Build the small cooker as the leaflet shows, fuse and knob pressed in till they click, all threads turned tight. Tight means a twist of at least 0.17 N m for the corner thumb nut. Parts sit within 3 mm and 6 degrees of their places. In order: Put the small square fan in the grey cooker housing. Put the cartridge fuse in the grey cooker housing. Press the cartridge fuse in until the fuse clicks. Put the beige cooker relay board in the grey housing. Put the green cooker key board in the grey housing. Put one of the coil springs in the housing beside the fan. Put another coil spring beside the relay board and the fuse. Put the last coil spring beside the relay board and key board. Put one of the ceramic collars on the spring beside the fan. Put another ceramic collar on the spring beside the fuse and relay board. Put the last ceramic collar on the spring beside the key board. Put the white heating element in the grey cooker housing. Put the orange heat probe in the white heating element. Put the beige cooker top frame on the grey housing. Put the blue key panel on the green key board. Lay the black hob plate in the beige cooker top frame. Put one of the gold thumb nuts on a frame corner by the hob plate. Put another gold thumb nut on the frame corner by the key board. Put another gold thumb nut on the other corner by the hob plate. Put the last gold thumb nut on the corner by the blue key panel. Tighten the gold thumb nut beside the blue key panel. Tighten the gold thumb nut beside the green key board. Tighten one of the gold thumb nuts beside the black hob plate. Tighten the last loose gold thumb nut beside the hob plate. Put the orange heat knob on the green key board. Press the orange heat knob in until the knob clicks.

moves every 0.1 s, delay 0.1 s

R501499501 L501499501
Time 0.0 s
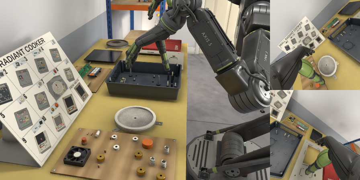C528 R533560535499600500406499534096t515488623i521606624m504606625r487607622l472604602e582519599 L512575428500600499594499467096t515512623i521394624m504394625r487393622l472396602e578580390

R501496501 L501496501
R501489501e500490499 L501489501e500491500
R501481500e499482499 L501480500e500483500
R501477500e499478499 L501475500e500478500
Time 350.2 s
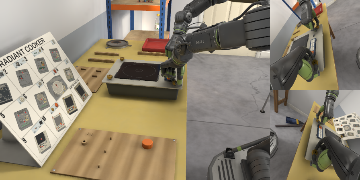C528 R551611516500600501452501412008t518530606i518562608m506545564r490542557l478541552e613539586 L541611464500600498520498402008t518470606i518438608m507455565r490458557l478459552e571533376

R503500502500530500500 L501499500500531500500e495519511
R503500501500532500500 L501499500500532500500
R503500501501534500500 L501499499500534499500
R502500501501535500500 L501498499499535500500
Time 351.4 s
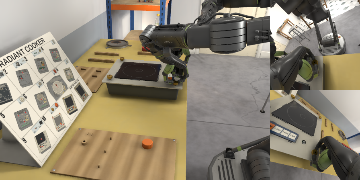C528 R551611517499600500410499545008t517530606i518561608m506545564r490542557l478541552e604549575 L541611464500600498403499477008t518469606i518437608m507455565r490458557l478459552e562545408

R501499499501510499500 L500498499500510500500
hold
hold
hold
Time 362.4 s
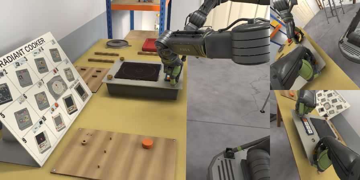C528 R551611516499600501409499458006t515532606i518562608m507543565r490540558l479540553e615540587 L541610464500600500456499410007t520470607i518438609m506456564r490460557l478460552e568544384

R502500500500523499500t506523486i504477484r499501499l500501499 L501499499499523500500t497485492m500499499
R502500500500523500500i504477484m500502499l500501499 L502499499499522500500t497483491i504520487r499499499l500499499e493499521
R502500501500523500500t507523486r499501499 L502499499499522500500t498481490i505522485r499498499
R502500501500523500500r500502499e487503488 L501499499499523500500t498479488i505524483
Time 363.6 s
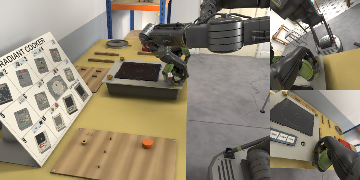C528 R551610516499600500416499553007t512532606i520562608m507546562r490543556l478542551e601550572 L541610465500600498401499488006t522468607i518438609m506455562r490457556l478458551e562545410

L500499497t495478486i506525480
hold
Rt512523484i504477485
hold
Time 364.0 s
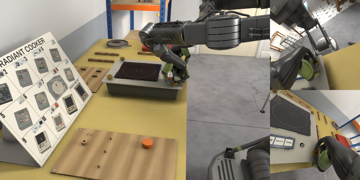C528 R552610516500600500421500562007t512532607i520562608m507546562r490543556l478542551e600551570 L541610464500600498400500498007t523468607i518438609m506455562r490457556l478458551e561545413

hold
Rt509516491i503484491 Lt497485492i504518488
Rt502504498i501496498 Lt499496498i501505498
R500501502500501500500t498499500i499502500 L501499499500500500500t500502500i500499500
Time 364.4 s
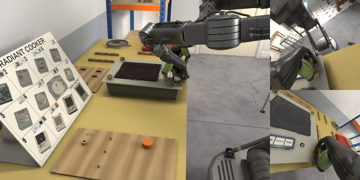C528 R552610516500600500421500562007t514532607i520562608m507546562r490543556l478542551e600551570 L541610464500600498400500498007t523468607i518438609m506455562r490457556l478458551e561545413

R499499500500500500500t496497499i496505500 L501497499t500504500i500496500
R500488500t498493500i498507500m500500501r500499501l500500501 L501487499t499507500i499492500m500500501r500501501l500500501
R500477500t501488501i498510500m500499505r500498504l500498504e498486501 L501476500t496511500i498487498m500501506r500502504l501502504
R501473500t503491501i498507500m500499506l500499503e498483502 L501472500t496507499i499492498r501503505l501503504
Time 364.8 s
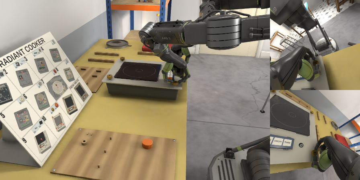C528 R552609516499600501422499562012t512528606i519566608m507546563r490543556l478542551e600551571 L541609464500600498400500498012t522472607i517434610m506455563r490457556l478458551e561544412

R501476500t503496500m500500506r500499507l501498505 L501476500t496503500i500497499m500500506r500501506l500501503
R501485499t503501499m500500506r500499505l500500503 L501486500m500500506l501502503
R501494499500501500500m500499505r500499504l500500503 L501494500t498500500i500501500m500500505r500500502l501502503
Rm500499504r500500502l500500502 Lm500500504r500500502l501501503
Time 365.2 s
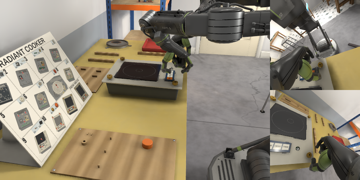C528 R552600516499600501422499562023t515520607i517573608m507545570r490541563l478540556e600545571 L541599464500600498400500498022t518479607i517427608m506456570r490459562l478460555e561539411

Rr500500502 Lm500500502r500500502
Lr500500502
Rl501500501 Lr500500502l500500501 B505500500
Ll500500501 B514500500
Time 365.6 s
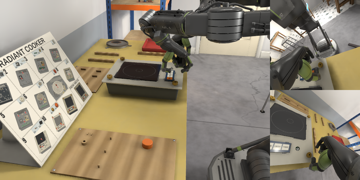C528 R552600516500600501422499563022t516521606i517573608m507544574r490540565l478540558e599545571 L541599464500600498400500498022t517479606i516427608m506456574r490460564l479461558e561539411

Rl500499501 L499500500500501500500 B525500500
Rl500499501 Ll500499501 B535500500
L497501500500500500500 B543500500
B548500500
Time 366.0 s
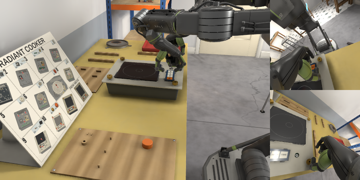C528 R543599518499600501422499563022t517521606i517573608m507544574r490540566l478539559e590545573 L533599466499600498400499499022t517479606i516427608m506456574r490460566l479461559e552539414

B551500500
R501498500 B553500500
B553500501
L502499500 B551500501
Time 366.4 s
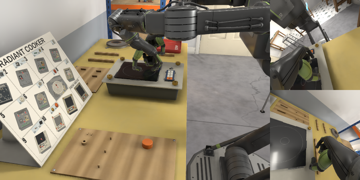C528 R521600522500600501422500563022t517521606i517573608m507544574r490540566l478539560e569545577 L510599470499600498400499498022t517479606i516427608m506456574r490460566l478461560e530539417

B547500500
B541500500
L503498499 B533500500
B523500500
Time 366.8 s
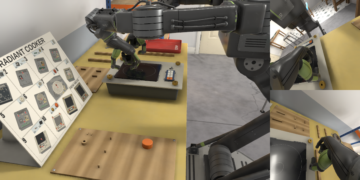C528 R500600526500600500422500563022t517521606i517573608m507544574r490540566l478539560e548545581 L490599474499600498400499498022t517479606i516427608m506456574r490460566l478461560e510539421

B513500500
hold
hold
hold
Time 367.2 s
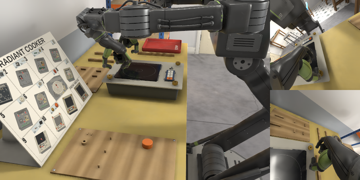C528 R494600528500600500422500563022t517521606i517573608m507544574r490540566l478539560e542545583 L484599475499600498400499498022t517479606i516427608m506456574r490460566l478461560e504539422

hold
hold
hold
hold
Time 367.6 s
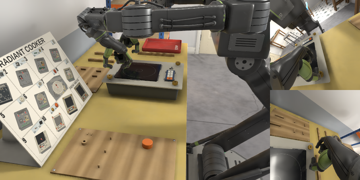C528 R494600528500600501422499563022t517521606i517573608m507544574r490540566l478539560e542545582 L484599475499600498400499498022t517479606i516427608m506456574r490460566l478461560e504539422

hold
R501493500500495500500 L501493500500494500500
R500489500500490500500 L500489500500487500500
R499492500500483500500 L499492500501479500500
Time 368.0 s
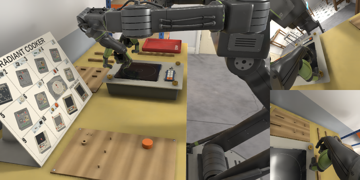C528 R494599528500600500421500561022t517521606i517573608m507544574r490540566l478539560e542545583 L484598475499600498400499495022t517479606i516427608m506456574r490460566l478461560e504539422

R499497500500477500500 L499498500501472500500
R499500500500472500500 L499501500501468500500e504501474
R499501500500470500500 L499501500501466500500
R499501500500470501500 L499501500501466500500
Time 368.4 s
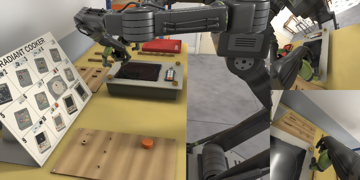C528 R493597528500600501405500532022t517521606i517573608m507544574r490540566l478539560e548542589 L483597475500600498409499458022t517479606i516427608m506456574r490460566l478461560e505539412

R499501500500471500500 L499502500501466500500
R498500500500470500500e515494514 L499501500501466500500e510498471
R498500500500470500500 L499501499501466500500
R499501501500470500500 L499501499501466500500
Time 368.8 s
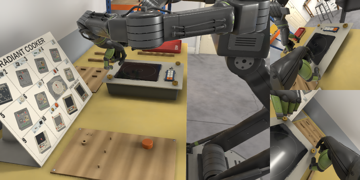C528 R492598528500600502401500488022t517521606i517573608m507544574r490540566l478539560e555541596 L482598476501600499441499419022t517479606i516427608m506456574r490460566l478461560e508539399

R499500501500470501500 L498500500501466500500e510491477
R498501501500470501500 L498501500500466500500
R498501500500470500500 L499500500500466500500
R498500500500470500500 L499501501501466500500
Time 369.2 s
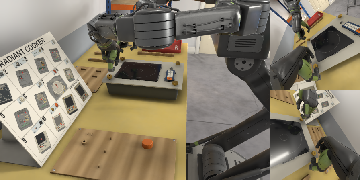C528 R492599528499600502416501446022t517521606i517573608m507544574r490540566l478539560e559539599 L481599476501600499489499401022t517479606i516427608m506456574r490460566l478461560e513536389

R498500500500470500500e496500497 L499501501501466500500
R499501500500471500500 L499501500500468500500
R499501500500473500500 L500500501500470500500e501496499
R500502500500472500500 L500502500500469500500
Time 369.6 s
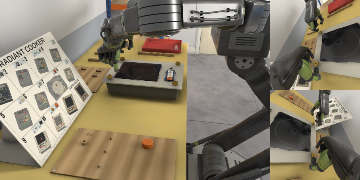C528 R490599528499600502446501416022t517521606i517573608m507544574r490540566l478539560e557539598 L480599476501600500537500407022t517479606i516427608m506456574r490460566l478461560e515527386

R499500499500471500500 L499501500500466500500
R499500499501470500500e482505484 L498499501501465500500
R499502500501470500500 L498501501500465500500
R498501501500470501500 L497501501500466501500
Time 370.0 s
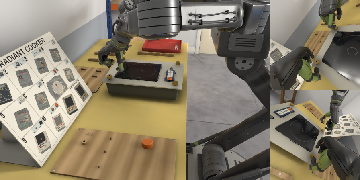C528 R490601528499600502486502401022t517521606i517573608m507544574r490540566l478539560e552544593 L480600476501600501576500435022t517479606i516427608m506456574r490460566l478461560e514530387

R498501500500469500500 L498501501500466501500
R499501500501469500500 L499502501500465500500
R499501500501470500500e478499473 L499501501500465500500e487504530
R498501500500470500500 L499501500500466500500
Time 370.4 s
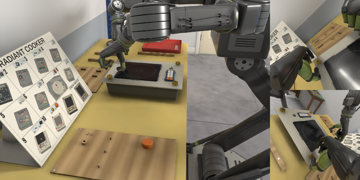C528 R489602528499600502531502405022t517521606i517573608m507544574r490540566l478539560e543546584 L478601477500600501598500481022t517479606i516427608m506456574r490460566l478461560e510534396

R498501500500470500500 L499501500499466500500
R499502500501470500500 L499502500499466500500e490502534
R499501500501470500500 L498501501500466500500
R499500500501472500500 L498500501500467500500e494502530
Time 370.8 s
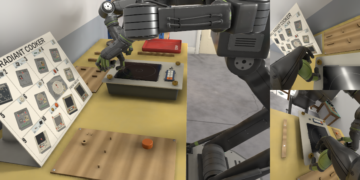C528 R488603529499600501569502428022t517521606i517573608m507544574r490540566l478539560e535546572 L478602477500600501595500531022t517479606i516427608m506456574r490460566l478461560e506536409

R499502500501476500500e489497475 L500502500500470500500
R500505500501482500500 L500504500500477500500
R500508500500488500500 L500508500500485500500
R501508500500494500500 L500508500499492500500
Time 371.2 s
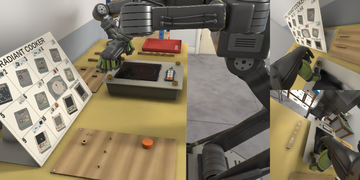C528 R487604529499600501590502456022t517521606i517573608m507544574r490540566l478539560e530545562 L477604477500600501573500568022t517479606i516427608m506456574r490460566l478461560e504538420

L500504500
L501500500
R502499499500500501500
hold
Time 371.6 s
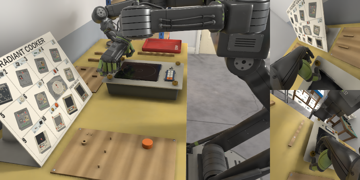C528 R487606529499600501592501461022t517521606i517573608m507544574r490540566l478539560e530546560 L477606477500600500568500573022t517479606i516427608m506456574r490460566l478461560e504540422

R501499500
hold
R500502500500500499500 L500502500
R500505500 L500506501500499500500
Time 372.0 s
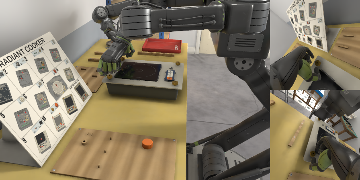C528 R486606529498600501592502462022t517521606i517573608m507544574r490540566l478539560e530546561 L477606477500600500568500573022t517479606i516427608m506456574r490460566l478461560e504540422

R500508500499499499500 L500508501
R499508501 L499508501
R500505500 L500505501
hold
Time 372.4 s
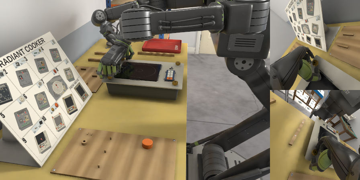C528 R486610529500600500593500462022t517521606i517573608m507544574r490540566l478539560e529548558 L476610477500600500568500574022t517479606i516427608m506456574r490460566l478461560e504542423

L501499500
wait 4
R502498500
hold
hold
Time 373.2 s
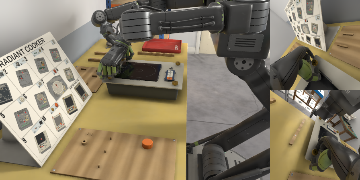C528 R486610529500600500593500462022t517521606i517573608m507544574r490540566l478539560e529548558 L476610478500600500568500574022t517479606i516427608m506456574r490460566l478461560e504542423

R501499500
hold
Rt501505500i500494499 Lt501495500i501505500
hold
Li500505500
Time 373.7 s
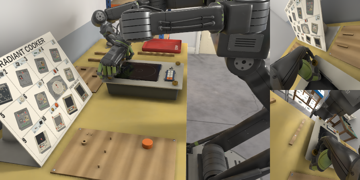C528 R486610529500600500593500462018t517523606i517570608m507544574r490540566l478539560e530548558 L476610478500600500568500574019t517477606i517430608m506456574r490460566l478461560e504542423

Rt500502500i500495500 Lt500498500i500505500
Ri501495500 Li501505500
Rt500502500 Lt500498500i501505500
Rt500503500i500495500 Lt500497500i501505500
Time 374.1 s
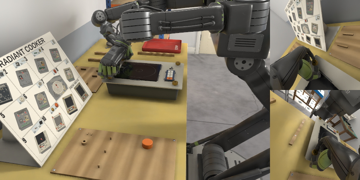C528 R486610529500600500593500462012t517527606i518564608m507544574r490540566l478539560e530548558 L476610478500600500568500574013t517474606i518436608m506456574r490460566l478461560e504542423

Rt501504500i500501500 Lt500496500i500505500
Rt500504500i500501500 Lt500496500i500500499
Rt500504500 Lt500499500i500501499
Rt500500499i500497499 Lt500499499i500504498m500500499
Rt501501498i501494498m500500498r500500498l500500498 Lt501497498i501507498m500500497r500500497l501500497
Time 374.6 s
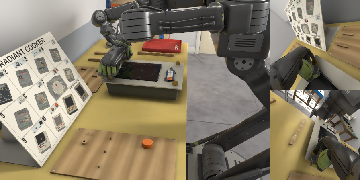C528 R486610529500600500593500462008t517531607i518564608m507544574r490540566l478539560e530548558 L476610478500600500568500574009t517471607i518437608m506456574r490460566l478461560e504542423

Rt501504497i501492497m500500497r500500497l501500497 Lt501495498i501508497
Rm500500497 Lt501495498m500500497r500500497
R501499501500503500500t500505498m500500497r500500497l501501497 L501499501500502500500m500500497r500500497l501500498
R501498501500510500500i501493497m500500497r500500497 L501499501500509499500m500500497l501500498
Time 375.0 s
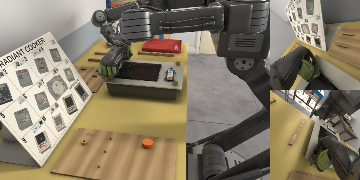C528 R486610529500600500593500462007t518531606i518562608m507544571r490540563l479539557e530548558 L476610477500600500568500574008t518470606i518438608m506456571r490460563l479461557e504542423

R500498501500518500500m500500497l501501498 L501499500500518500500m500500497r500500497l500500498
R500499501500527500500m500500497r500500497l500500498 L500499500500528500500t499496498m500500497r500500497l500500498
R500499501500535500500e512502529 L500500500500535500500e502489474
R500499501500538500500m500500497r500501497l500500498 L500500500500537500500m500500497r500499497l500499498
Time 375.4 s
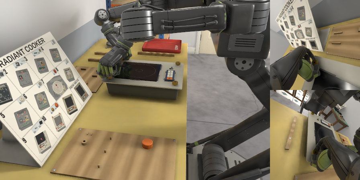C528 R486610529500600501576501435007t518531606i518562608m507544567r490540560l479540554e532549564 L476610477500600500587500549007t518470606i518438608m506456567r490460559l479461554e504541418

R500499501500538500500 L500500500500538500500
R500499501499538500500m500500497l500501498 L500499500500538500500e507492469
R500498501499538500500 L501499501500537500500m500499498r499499499l500499499
R500498501500537500500m500501498r499501499e523495530 L501500501500537499500
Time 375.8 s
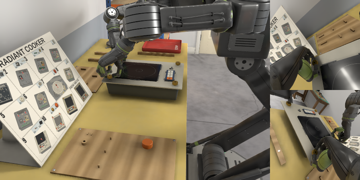C528 R486610529500600500529500404007t518531606i518562608m507544564r490541557l479541552e540551579 L475610477500600500600500494007t518469607i518438608m506456564r490459557l479460552e507536405

R501499501500538500500 L501500501501538499500
R501499502500538500500 L501499500501538500500r500499499l500499499e509491481
R501499502500537500500r500501499l500501499 L501500501500537500500
R501499502500536500500 L501500501500536500500
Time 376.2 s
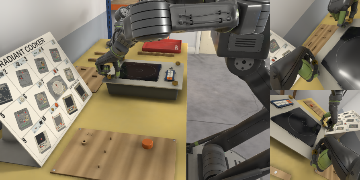C528 R485610530500600501474501403007t518531606i518562608m507545563r490542557l478541551e550548591 L475610478500600500581500442008t518469606i518438608m506455563r490458556l478458551e511533394

R501499501500534500500 L501499500500534500500e500477505
R501499501500530500500 L500499500500529500500
R501499501499526500500 L500499501500525500500e499501502
R501499501500524500500 L500499501500524501500e501525492
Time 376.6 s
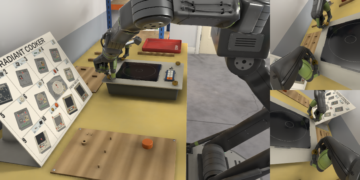C528 R486610530500600500433500426007t518531606i518562608m507545563r490542556l478542551e555543596 L475610478501600499546499411008t518469607i518438608m506455563r490458556l478458551e511525395

R502499501501526499500e502503501 L500499501500526501500e500539490
R502499501500530499500 L500499501500530500500
R502500501500533500500 L501499501500534500500
R502500501500536500500 L501499501500536500500
